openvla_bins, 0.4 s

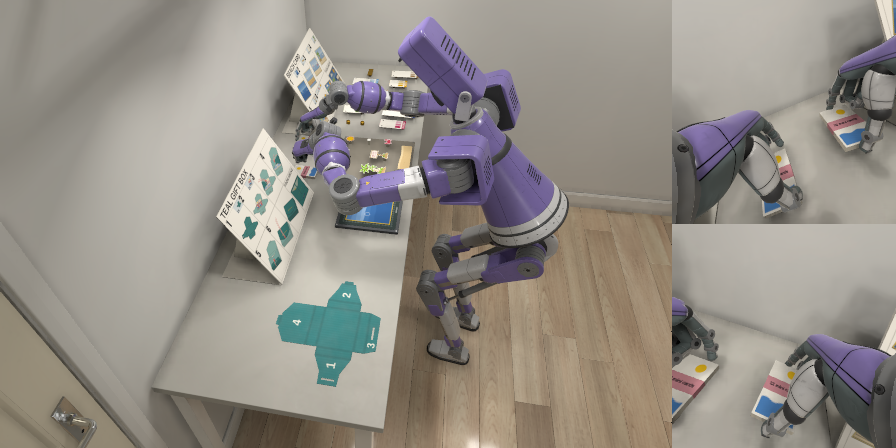R -106 -329 1913, -6 86 50, -95 -21 25, 59, tips 15 -4 124, 15 96 126, 7 44 69, -10 40 62. L -106 -239 1825, 9 47 88, 97 14 -18, 44, tips 15 -7 122, 15 -89 125, 6 -43 75, -10 -41 66. Base. Camera 1163, -4 -71 -71

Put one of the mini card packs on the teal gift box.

128 127 127 128 128 128 117 128 128 128 128 128 128 128 128 125 128 129 125 128 126 127 128 128 128 106 128 128 122 128 129 120 128 128 129 128 129 128 128 128 128
